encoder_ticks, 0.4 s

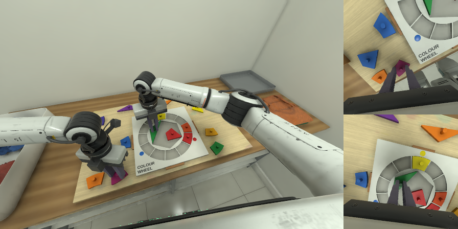R joints 73 3 -77 72 -110 95 53, 486 29 49, 0 0 -100, 23 -97 0, 12. L joints 92 47 -109 128 -93 78 -114, 301 180 40, -13 4 -99, -26 -96 0, 32. Torso joints 352. Base. Camera 148 -11 519, 66 -9 -74, -14 -99 0
2873,2080,1167,2863,793,3133,2651,12,3093,2579,805,3505,989,2941,747,32,352,0,0,2048

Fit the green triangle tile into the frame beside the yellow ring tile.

2869,2081,1165,2864,791,3128,2650,0,3092,2579,805,3504,988,2940,746,32,352,0,0,2048
